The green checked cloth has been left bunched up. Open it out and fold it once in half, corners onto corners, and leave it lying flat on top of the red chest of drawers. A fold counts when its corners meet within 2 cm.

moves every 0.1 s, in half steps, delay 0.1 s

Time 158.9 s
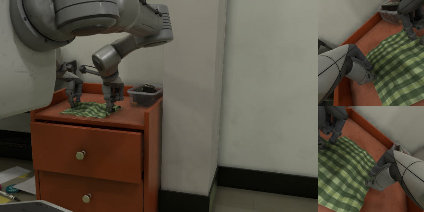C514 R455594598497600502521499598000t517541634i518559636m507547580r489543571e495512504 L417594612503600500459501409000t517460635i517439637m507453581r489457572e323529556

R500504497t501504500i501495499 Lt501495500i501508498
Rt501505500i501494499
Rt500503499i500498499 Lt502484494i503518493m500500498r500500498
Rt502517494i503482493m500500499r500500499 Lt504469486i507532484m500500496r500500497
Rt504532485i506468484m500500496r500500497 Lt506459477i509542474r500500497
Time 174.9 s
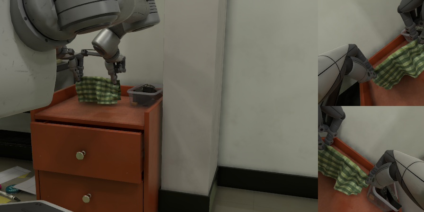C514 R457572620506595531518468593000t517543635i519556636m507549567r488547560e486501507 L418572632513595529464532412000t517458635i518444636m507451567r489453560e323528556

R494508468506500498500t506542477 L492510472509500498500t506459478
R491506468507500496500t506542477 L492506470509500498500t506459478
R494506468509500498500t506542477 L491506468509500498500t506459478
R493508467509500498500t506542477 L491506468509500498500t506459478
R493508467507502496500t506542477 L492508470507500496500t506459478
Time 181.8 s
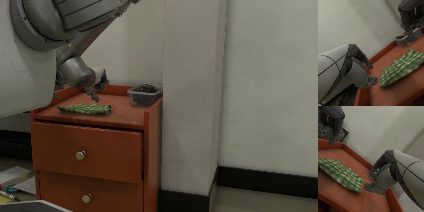C514 R446576580514583555515444581016t515528634i516574635m507547580r489544572e484481507 L407576592520583553468556424016t515472634i517426635m507453580r489457571e302542533

R506502513487502509500t499491500i500509500 L503502513486502502500t498510500i499491500
R510506521478502511500t499490500i500510500 L505504522477500504500t498511500i499490500
R512508524475500514500 L508506525471500503500t499509500i500491500
R511506525472500516500 L508506525469500503500t499506500
R511506525472502516500 L506506526470502505500
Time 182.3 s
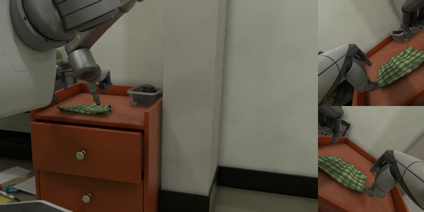C514 R447579585505593537521463591034t513516634i516585635m507547580r489544572e488480506 L408579597518593533466537414037t513486634i516412635m507453580r489457571e304534540

R512506526473502515500 L506506526470502505500
R512508526472502516500 L508506528470500505500
R511508525473502518500 L509506526470500505500
R509508526475500516500 L506506526470500505500
R509510523478500514500 L505508525473500502500e523472527
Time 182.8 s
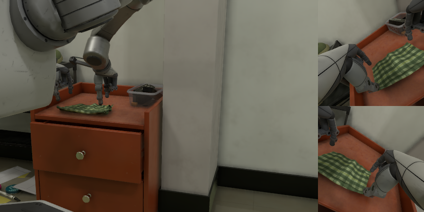C514 R450582592492599512526491596034t513516634i516585635m507547580r489544572e491484505 L410582604514599504464509407039t512487634i516411635m507453580r489457571e310526548

R507518518483500511500 L504516517483500501500
R506526510491500508500 L503524510490500501500
R504530505 L502528506496500501500
R501530502 L501528504
R501526502 L501526502
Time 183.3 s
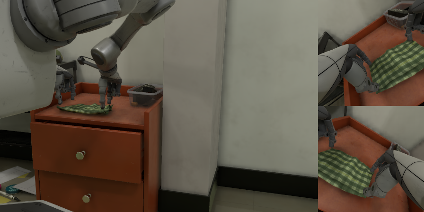C514 R451590595486599503526501596034t513516634i516585635m507547580r489544572e493495506 L411590607513599495464500407039t512487634i516411635m507453580r489457571e314526551

R502520499 L500520500
R500516497 L502516499
R499514498 L502514499
R499510498 L499510498
L499504498
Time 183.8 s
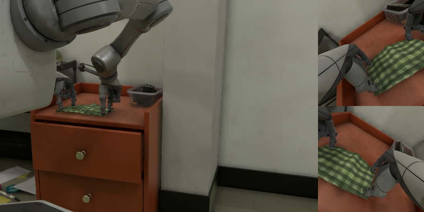C514 R451594595486599504526500596034t513516634i516585635m507547580r489544572e492499506 L411594607513599495464500407039t512487634i516411635m507453580r489457571e314530550

hold
R502502499
hold
hold
R500498497 L500498500
Ri499501500
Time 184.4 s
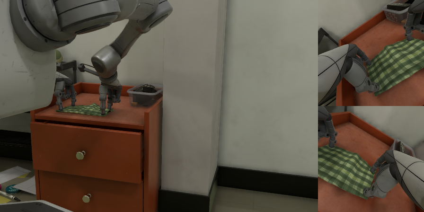C514 R451594595486599503526500596034t513516634i516585635m507547580r489544572e492499506 L411594607513599495464500407039t512488634i516411635m507453580r489457571e315530550

hold
L500498497t500499500
Rt500499499i500502500 Li499499501
R502500499t499496499i500506500 L499500498t500504499i500496500
R503502497500502500500t498491499i500511500 L499502498i500496500
Rt499492500i501512500 L499502498500498500500t499505500i500496500
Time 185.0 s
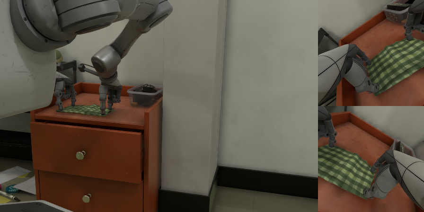C514 R451594595486599504527500596041t512512633i516591635m507547580r489544572e492499506 L411594607513599495464500407042t512489633i516409635m507453580r489457571e314530550

R502502496500502500500t499493500i501510499 L497502500500496500500t499504500i500496500
R503502497500504500500 L497502500
R505502496t499495500 L497502500500498500500
R505502496500502500500i499498500 L497502500
R503502497500502500500i499495501 L497502500500498500500i499497500
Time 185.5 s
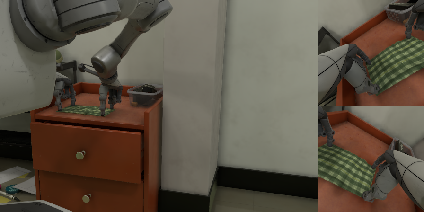C514 R452594595486599504529500596051t511506633i517600635m507547580r489544572e492498506 L411594607514599495466500406044t512491633i517408636m507453580r489457571e314530550

Rt500497501 Lt499503501
Ri500496501 Li499497500
R502502496t500499500i500498500 Li499497499
Rt501511500i501490500m500500498r500500499 Lt500497500i500504500
Rt502525498i502476499m500500496r500500497 Lt501481498i502519499m500500497r500500497
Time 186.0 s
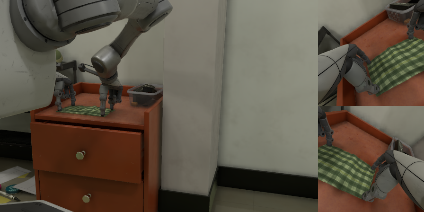C514 R452594595486599504530500595048t511506634i516594635m507547580r489544571e492498506 L410594608514599495466500406046t512492634i516406635m507453580r489457571e314530550

Rt503537494i503465495 Lt502467495i503533496
Rt502528494m500500497r500500497 Lt503466493i503532493m500500496r500500497
R500498497t500513497i500489497m500500497r500500497 L500498497t501481496i501517496m500500497r500500497
R500490497t499500501i499501501m500500497r500500497 L500490497t499497500i500502500m500500497r500500497
R500476497t498495503i499505503m500500497r500500497 L499476498t498505503i499495503m500500497r500500497
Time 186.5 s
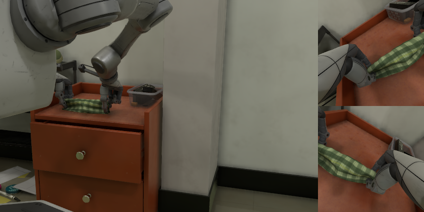C514 R452594595486599504530500595000t517540630i518561631m507547574r489544566e492498506 L410594607513599495466500406000t517458630i519440631m507453575r489457566e314530549

R499464498t498494503i499506503m500500497r500501497 L500464500t498506503i499494503m500500497r500499497
R500454497i499505502m500500497r500501497 L502454499t498505502i498494502m500500497r500499497
R502452496t499497501r500501499 L500452497t499504501i499495501m500499497r500499498
R507448484502504506500m500500501r500500501 L497448490499496496500t499503501i499497501m500499500r500499500
R514446464506508513500m500500503r500500503 L492444478495492488500m500500502r500500502
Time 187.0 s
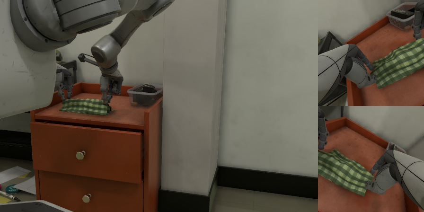C514 R452582593484599505531500595008t516533633i517568635m507547571r489545563e495488505 L410582607515599495468500405008t516466633i517432634m507452570r489455563e312524550

R524442448510512521500i499501500m500500504r500499503 L484442466494490481500t498508501i499493501m500501509r500501509
R527444440508512525500t499494501i499506501m500498505r500499506 L485446460495490478500t498511501i499490501r500502507
R517466459504508517500t498490501i499509501m500498505r500499506 L491466474495492485500t498512500i500488500r500501505
R505490485t498488500i500511500 Lt498511500i500489500m499500502
Rt498489500i500511500m500501502 Lt498511500i500490500
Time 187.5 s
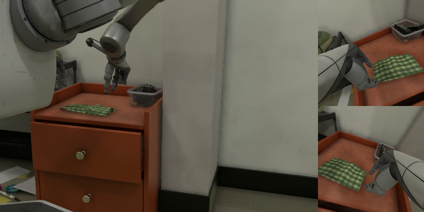C514 R456572583471595513538499592022t514524634i516578635m507545578r489543571e508476498 L407572600529596493475500403029t513480634i516417635m507453579r489457571e303517545

Rt498489500i500511500 Lt498511500i500490500m500500501
Rt498489500i500511500m500502502
Rt498490500i500510500
hold
hold
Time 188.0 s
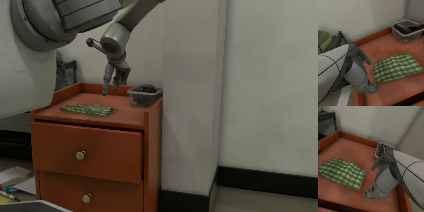C514 R456572583471595512538500592047t512508634i516594636m507547580r489543571e508476498 L408572600528596493475500403045t512491634i516408635m507453580r489457571e304517545

R502496496501500502500 L500496497t500502499i500497500
R502492493t499496500i500504500 L499492496500498497500t499506499i500493500
R505486485502504506500t499493500i500507500 L497486490499496496500t499509500i500491500
R510478475505506509500t499491500i500510500 L493478482498496491500t498510500i500490500
R515472469505506512500t498490500i500510500 L492472478498494488500t498510500i500490500
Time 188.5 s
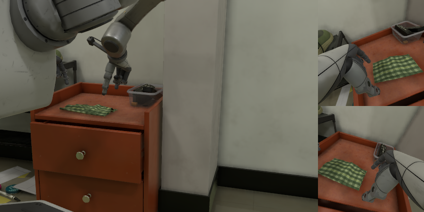C514 R458568580466593516541499591062t510498634i516605636m507547580r489543571e511474495 L407569597533594493478500403062t510502634i516395635m507453580r489457571e301516544

R514470467506506513500t498490499i500509499 L492470478498494488500t498509499i500491499
R512472468506506513500 L492472478497494490500
R512478471503506510500 L493474482497494490500
R508486482502504506500i500501500 L495484488
R503492492501502504500 L498492494
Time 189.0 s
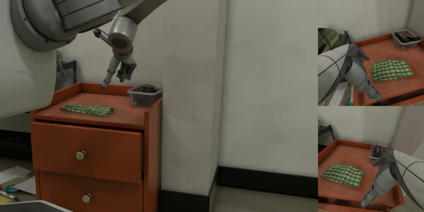C514 R461563574459589521546499589073t509490633i516611634m507547580r489543571e521471489 L405563593541591493482500402073t509510633i516388634m507453580r489457571e296511540

L500496497499500498500
R500498497
hold
hold
hold
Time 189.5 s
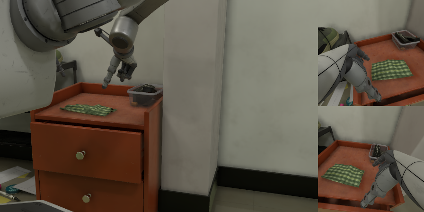C514 R461563573458588521546500589074t509490633i516612634m507547580r489543571e521471488 L405563593542591492482500402073t509510633i516388634m507453580r489457571e296510539

hold
hold
hold
hold
hold
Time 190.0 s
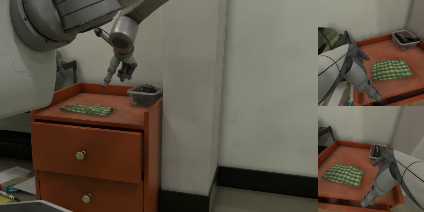C514 R461563573458588521546500589074t509490633i516612634m507547580r489543571e521471488 L405563593542591492482500402073t509510633i516388634m507453580r489457571e296510539

hold
hold
hold
hold
hold
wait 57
done
